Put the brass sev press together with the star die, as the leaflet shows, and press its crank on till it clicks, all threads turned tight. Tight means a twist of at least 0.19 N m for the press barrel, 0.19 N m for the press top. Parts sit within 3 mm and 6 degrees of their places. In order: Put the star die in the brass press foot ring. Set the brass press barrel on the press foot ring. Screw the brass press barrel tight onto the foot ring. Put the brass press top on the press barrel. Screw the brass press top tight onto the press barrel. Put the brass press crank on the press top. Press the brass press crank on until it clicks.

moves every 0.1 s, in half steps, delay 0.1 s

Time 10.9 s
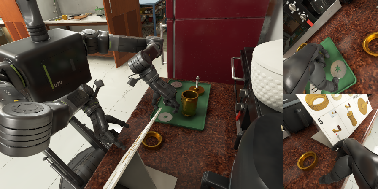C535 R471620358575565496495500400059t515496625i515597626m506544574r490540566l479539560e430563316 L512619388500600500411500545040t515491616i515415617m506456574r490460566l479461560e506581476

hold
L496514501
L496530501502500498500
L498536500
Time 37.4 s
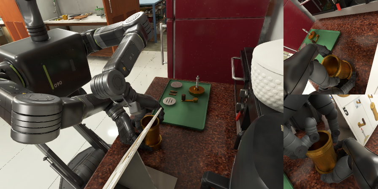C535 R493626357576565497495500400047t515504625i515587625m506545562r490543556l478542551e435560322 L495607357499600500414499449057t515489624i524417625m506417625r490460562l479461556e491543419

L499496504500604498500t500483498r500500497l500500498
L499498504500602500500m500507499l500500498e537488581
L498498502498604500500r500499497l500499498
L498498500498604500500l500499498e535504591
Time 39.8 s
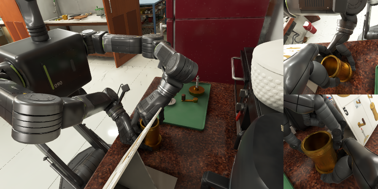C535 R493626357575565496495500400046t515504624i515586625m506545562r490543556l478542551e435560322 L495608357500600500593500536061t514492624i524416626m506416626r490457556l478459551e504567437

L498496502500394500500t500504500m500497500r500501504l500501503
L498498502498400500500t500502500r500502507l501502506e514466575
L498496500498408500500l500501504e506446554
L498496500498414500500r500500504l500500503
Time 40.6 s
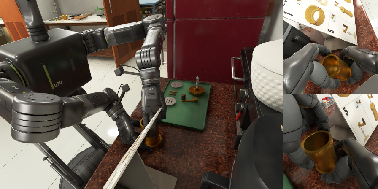C535 R493626357575565496495500400046t515505624i515587625m506545562r490543556l478542551e435560322 L496608357500600500491500600069t514496624i524412626m506411626r490459564l478460558e508552458

L498498498500408500500
L498494498500402500500
L498496500502396500500l501501501e479480420
L498496500502394500500
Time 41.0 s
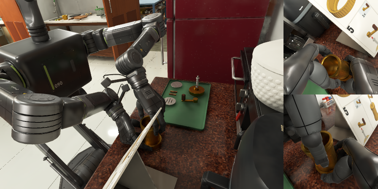C535 R493626357575566496495500400046t515505624i515587625m506545562r490543556l478542551e435561321 L496608357499600499432500574069t514496624i524412626m506411626r490459566l478460559e507550450

Rt502516500 L498498498502392500500
L498500500502394500500e462502403
L496500501502394500500e458492412
L496498503502394502500e448472416
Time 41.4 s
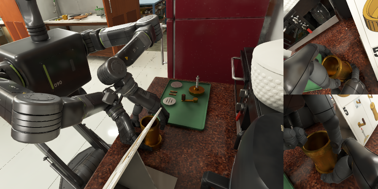C535 R493626357575565496495500400046t515504624i515587625m506545562r490543556l478542551e435560322 L496608357499600499400500508069t514496624i524412626m506411626r490459566l479461560e501548432

L496498503502406502500t501494501i500504500m500504500e446462427
L498494500502442500500t501489501i500509500m500510500
L496496501502474500500t500488500i500511500m500512500e480486477
Lt500501500i500503500m500504500
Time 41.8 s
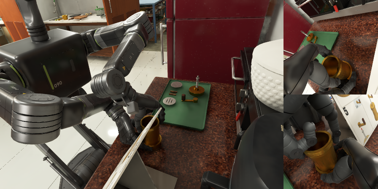C535 R493626357576565497495500400046t515504624i515587625m506545562r490543556l478542551e435560322 L496608357500600499414500449061t515492625i524415626m506415626r490459566l479461560e492543419

L498496502500498500500t501496500i499500500m500500499r500500499l500500499
L498498502t502489499i499502499m500501498r500500497l500500497
Lt502484499i499505500m500504499l501500497
Lm500505499r500500497
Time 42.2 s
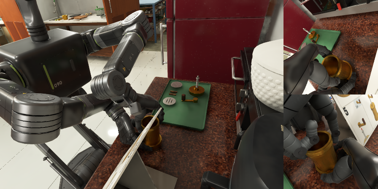C535 R493626357576565496495500400046t515504624i515587625m506545562r490543556l478542551e435560322 L495608357500600500416500445058t515490625i524417625m506417625r490459564l479461558e490542418

Lt501485499i499509500m500509499r500500497l501499497
Li499510499
R498496502 Lt501485498r500500497
Lt501484498i499508499r500500497l500500498
hold
Lr500499497l500500498
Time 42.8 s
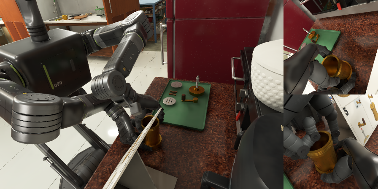C535 R493626357575566496495500400046t515504624i515587625m506545562r490543556l478542551e435560322 L496608357500600500416500445056t515490624i524418625m506419625r490460560l479460554e491542418

R498498502
L498496502500502500500t501482498i499509499l500499499
L498496502500536500500t502473495i499513498m500512497r499499499
L498496500500580500500t502470495i499515499m500513497
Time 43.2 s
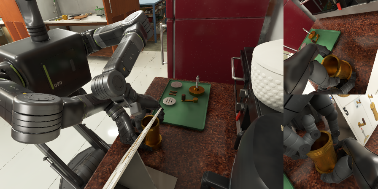C535 R493626357576565496495500400046t515504624i515587625m506545562r490543556l478542551e435560322 L496608357500600500416500446056t515489624i524418625m506419625r491459557l479460552e491542418

L500498502498606500500t502469494i499516498m500515496r499499499l500499499e535476571
L498498502498612500500r500499499
L498498502498614500500
L498500502500614500500e540506598
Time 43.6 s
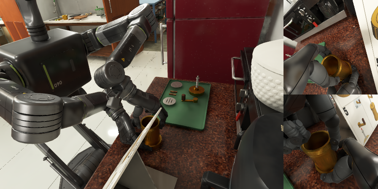C535 R493626357576565496495500400046t516505624i515587625m506545562r490543556l478542551e435560322 L496608357499600500400499509054t515488624i524418625m506419625r490458556l478459551e497538431

L498500502500614500500
L496500501498612500500e529520590
Re500498502 L496500501498602500500e517510570
L498500500498586500500
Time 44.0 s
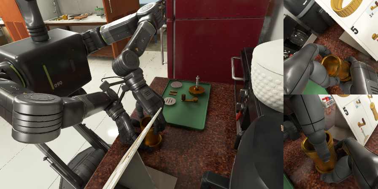C535 R493626357575566496495500400046t516505624i515587625m506545562r490543556l478542551e435560322 L496608357500600500438500578054t515488624i524418625m506419625r490457556l478459551e504541450

L498500500498578500500
L498500500498576502500
L496500501500574500500
L496502499500574500500e513578496
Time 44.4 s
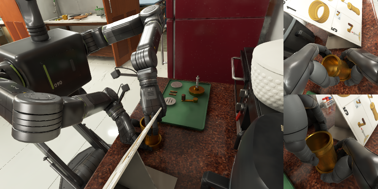C535 R493626357575566496495500400046t515505624i515587625m506545562r490543556l478542551e435560322 L496608357500600500492500600054t515488624i524418625m506419625r490457556l478459551e506545458

L496502499500582500500e511608482
L498502500500592500500e501612463
L496502503500602500500
L496502503500608500500
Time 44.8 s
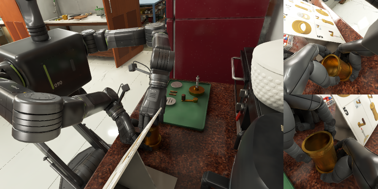C535 R493626357575566496495500400046t516505624i514587625m506545562r490543556l478542551e435560322 L496609357500600500547500588054t517488624i524418625m506420625r490457556l478459551e508563454

L496502501500596500500
L496502501500562498500t497471494i499517498m500514497
Rt497517500 L499500504500532498500
L499500506502518498500t492471494i500518498m501512498
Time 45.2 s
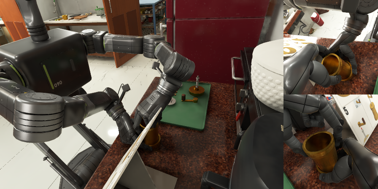C535 R493627357575565496494500400047t519503625i515586625m506545561r490543556l478542551e436560323 L495609356499600499589501545053t521487624i523418625m505421624r490457556l478459551e505569440

L501500504502514498500
hold
Rt496518500
hold
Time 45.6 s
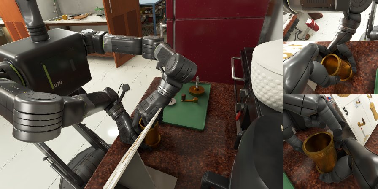C535 R494626357576565496494500400047t518503625i514585625m506545562r490543556l478542551e435560322 L495609357499600499593502537053t517487624i524418625m505420625r490457556l478459551e504569437

hold
Rt495517499i502487500 L498496502t497484498i500510499m501508499
Rt494515499i502488500 L498490502t500499500i500501500m500501500
Rt494514499i502489500 L498488502t500501500i500499500m500499500
Ri502490500 L498484502
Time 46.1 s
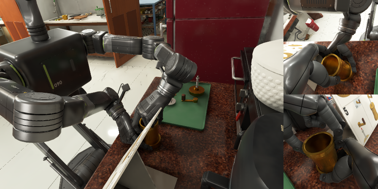C535 R494626357576565496494500400047t517503625i515585625m506545562r490543556l478542551e435560322 L495609357499600499593501537056t518489625i524417625m505420625r490457556l478459551e504569437

Rt496514500i501491500 L501464506500498498500t499499500i500499500m500499500
Rt497513500 L506444513500492500500t499500500i500499500m500499500e506466513
Rt498513500 L527440536500490500500t499506500i500494500m500494500r500501502l500501501
Ri500491500 L550452562502490500500t499512500i500488500m501488500r500501504l501503503
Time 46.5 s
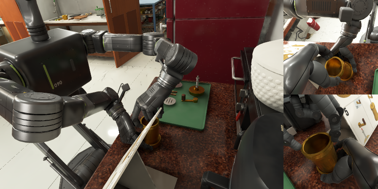C535 R494626357576565496495500400047t515503624i516586625m506545562r490543556l478542551e435560322 L497601359499600499592501540061t517490624i524414625m505415626r490457556l478459551e505565439

Rt498512500 L565472580500490500500t499513500i500487500m501486500l500502505
L568486585500488500500i500493500m501491500r500501506
L569496587500488500500t499503500i500499500l500500502e512498575
L569498587502490500500i500502500r500501505l500499503e508494566
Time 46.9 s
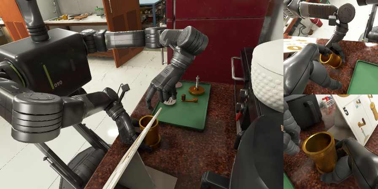C535 R493626357576565497495500400047t515503624i516586625m506545562r490543556l478542551e435560322 L510596375500600499588501547087t516504624i524401625m506402626r490459562l478461556e508563452

L569498587502490500500r500500502e503498562
L568500585500490500500r500500502e502504555
L568498585500490500500l501500501e499500551
L569498587502490500500e498500543
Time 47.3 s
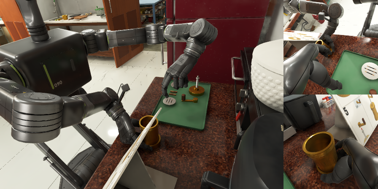C535 R493626357576565497495500400047t515504624i516586625m506545562r490543556l478542551e435560322 L525596393499600499585501553086t515504625i524403625m506402626r490460565l478460558e509563466

L566498585502490500500e497496537
Rt499512500 L568500585500488500500l500501501e498496531
L568498583500488498500e500494522
L568498583502490498500e498492513
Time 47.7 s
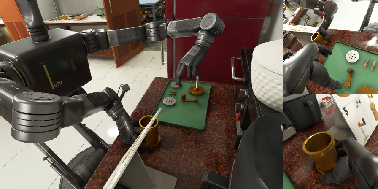C535 R493626357576565497495500400047t515504624i516586625m506545562r490543556l478542551e435560322 L540596411499600499580501560086t515504625i524403625m506402626r490460566l479461559e508562474

L566506583502490500500e500494502
L561512576500490500500e501496494
L542524553502490500500
L521530529502490498500
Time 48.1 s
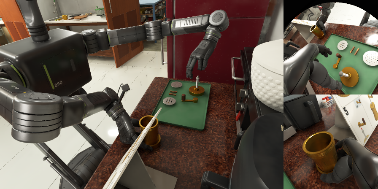C535 R493626357575565497495500400047t515504624i516587625m506545562r490543556l478542551e435560322 L554599429499600499575502566086t515504625i524403625m506402626r490460566l479461559e508561476

L506524509
hold
hold
hold
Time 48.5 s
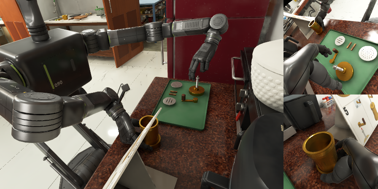C535 R493626357576565497495500400047t515504624i516587625m506545562r490543556l478542551e435560322 L555603430500600499573501568086t515504625i524403625m506402626r490460566l479461559e508563477

hold
hold
R498498498 L495498497
L493498495
hold
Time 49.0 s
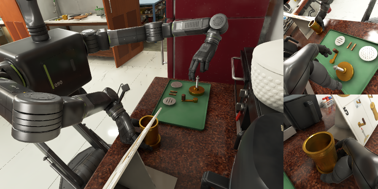C535 R493626357576565497495500400047t515504624i516587625m506545562r490543556l478542551e435560322 L555603430500600499573500568086t515504625i524403625m506402626r490460566l479461559e508563477

hold
hold
L498522498
L498550498
Rt500511501 L496578499
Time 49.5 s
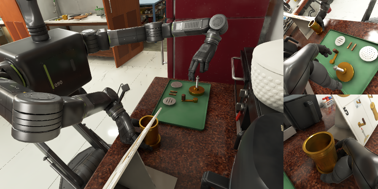C535 R493626357576565497495500400047t515504624i516587625m506545562r490543556l478542551e435560322 L555604429500600499573501568086t515504625i524403625m506402626r490460566l479461559e508564477

L496586501500498500500t500498500i500503500m500502500
L496574501t500493500i500509500m500508500
L498552500t500489500i500512500m500511500
L498524498t500490500i500512500m500511500
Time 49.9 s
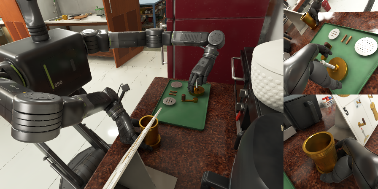C535 R493626357575565497495500400047t516504625i516586625m506545562r490543556l478542551e435560322 L555621430499600500573501569081t515501625i524407625m506405626r490460566l479461559e508572478

L496508499502500500500t500490500i500502500m500512500
Lt500498500m500501499
Lt500491500i499505500m500502499r500500498l500500499
Lt501483500i499508500m500505499r500500497l501500497
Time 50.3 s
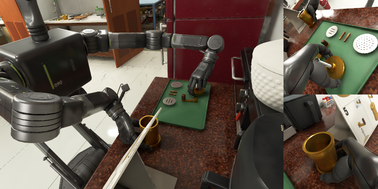C535 R493626357576565497495500400047t516504625i516586625m506545562r490543556l478542551e435560322 L555624429500600500572500569069t515496624i524412625m506413626r490460566l479461559e507573477

Lt501482500i499509500m500508499
Rt499512500 Lt501481499i499511500m500509499r500500497l501499497
Lr500500497l501499497
hold
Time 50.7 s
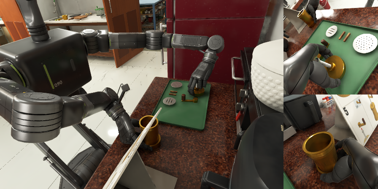C535 R493626357575565497495500400047t516504625i516587625m506545562r490543556l478542551e435560322 L555624430500600500572500569067t515495625i524412625m506413625r490460562l479461556e507573477

L498488498500492500500t502482499r500500497l500500498e498488511
L498470498500476500500e494484534
L493444495500464498500r500499497l500500498
L488424490500460498500
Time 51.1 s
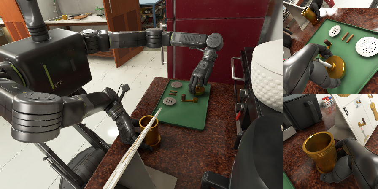C535 R493626357575566497495500400047t516504625i516587625m506545562r490543556l478542551e435560322 L555621429500600501564500576067t515495624i524413625m505413625r490460559l479460553e507572480

L475416476498458500500
L461424456498458500500r499499498l500499499
L448440440500460500500
L441460432500460500500e491484528
